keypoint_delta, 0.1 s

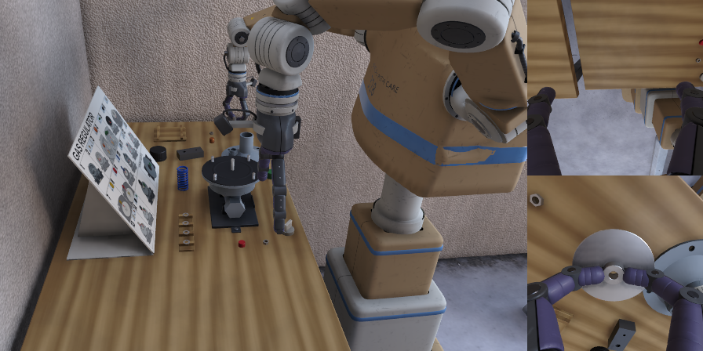R -61 645 1506, 0 100 0, 67 0 -75, 16, tips 0 -18 129, 0 15 130. L 31 392 623, 0 100 0, -16 0 99, 126, tips 0 75 146, 0 -74 147. Base. Camera 714, 3 49 87, 100 -5 0

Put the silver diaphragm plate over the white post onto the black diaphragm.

R501475441512500486495500511t500504498i500493497 L500500500500500500500500500
